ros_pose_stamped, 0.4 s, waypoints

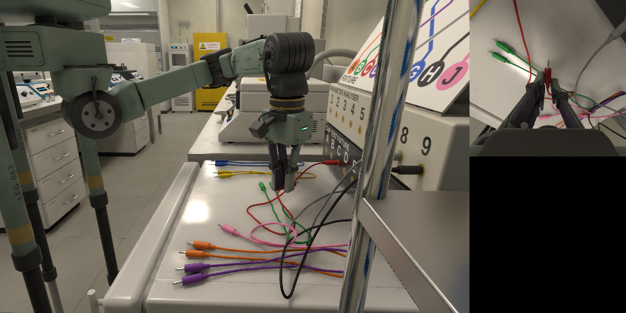R 674 -74 68, 4 4 -100, 72 -70 0, 10. Base. Camera 638 -609 309, -12 94 -33, 99 13 0
pose: {position: {x: 0.6736, y: -0.0743, z: 0.0683}, orientation: {x: -0.921, y: -0.389, z: -0.024, w: 0.009}}
gripper: {position: 0.0104}
base: {forward: 0.0000, left: 0.0000, turn_left: 0.000}

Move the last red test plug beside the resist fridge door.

pose: {position: {x: 0.6599, y: -0.0778, z: 0.0710}, orientation: {x: -0.986, y: -0.166, z: -0.027, w: 0.003}}
gripper: {position: 0.0003}
